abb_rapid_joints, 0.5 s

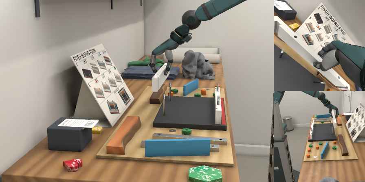R joints 92 22 96 25 -2, 58 -606 177, -2 0 -100, 0 -100 0, 15, tips 16 32 124, 21 62 125, 5 62 125. Torso joints 595. Base. Camera 1596 -445 462, -96 -16 -23, -17 99 -1
MoveAbsJ [91.6,21.8,96.3,24.7,-2.0], vmax, fine, tool0;
g_MoveTo 14.7;
Set_thumb [16.0,32.3,123.6];
Set_index [20.8,62.1,124.6];
Set_middle [4.7,62.0,125.1];
Set_torso [594.6];
Set_base [0.0,0.0,0.0];

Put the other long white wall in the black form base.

MoveAbsJ [91.6,21.7,96.3,24.8,-2.0], vmax, fine, tool0;
g_MoveTo 0.2;
Set_thumb [17.5,49.3,117.7];
Set_index [20.9,51.3,120.8];
Set_middle [4.8,54.5,122.0];
Set_base [16.4,0.0,-0.4];
